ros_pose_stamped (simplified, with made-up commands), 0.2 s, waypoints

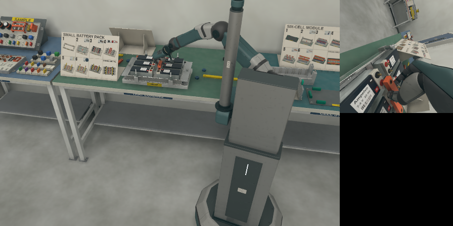R 339 698 984, 47 10 -88, -19 98 1, 7, tips 15 31 124, 15 63 125, 7 45 63. Base. Camera -1220 -37 1947, 72 31 -63, 39 -92 -1
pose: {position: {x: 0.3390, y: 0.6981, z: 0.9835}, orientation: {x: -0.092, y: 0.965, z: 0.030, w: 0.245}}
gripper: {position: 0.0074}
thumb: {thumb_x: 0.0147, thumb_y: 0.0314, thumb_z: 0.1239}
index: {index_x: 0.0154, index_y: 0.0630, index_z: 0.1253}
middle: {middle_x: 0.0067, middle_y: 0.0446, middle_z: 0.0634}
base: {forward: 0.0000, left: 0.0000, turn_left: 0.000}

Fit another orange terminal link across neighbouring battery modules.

pose: {position: {x: 0.3391, y: 0.6986, z: 0.9772}, orientation: {x: -0.091, y: 0.964, z: 0.029, w: 0.246}}
gripper: {position: 0.0000}
thumb: {thumb_x: 0.0147, thumb_y: 0.0385, thumb_z: 0.1221}
index: {index_x: 0.0163, index_y: 0.0556, index_z: 0.1234}
middle: {middle_x: 0.0066, middle_y: 0.0446, middle_z: 0.0633}
